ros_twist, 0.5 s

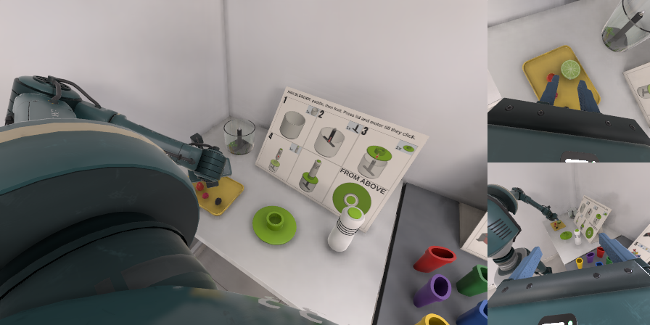R 357 -289 429, 17 94 -30, 98 -16 6, 110. L 332 491 88, 30 57 -77, 89 -46 1, 37. Base. Head 48 43. Camera 85 61 582, 49 54 -68, 74 -67 0

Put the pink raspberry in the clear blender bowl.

right_twist: {linear: {x: 0.000, y: 0.000, z: 0.000}, angular: {x: 0.00, y: 0.00, z: 0.00}}
right_gripper: {position: 0.110}
left_twist: {linear: {x: -0.081, y: -0.058, z: -0.038}, angular: {x: 0.02, y: -0.01, z: 0.16}}
left_gripper: {position: 0.037}
cmd_vel: {linear: {x: 0.000, y: 0.000}, angular: {z: 0.000}}
head: {pan: 0.00, tilt: 0.00}
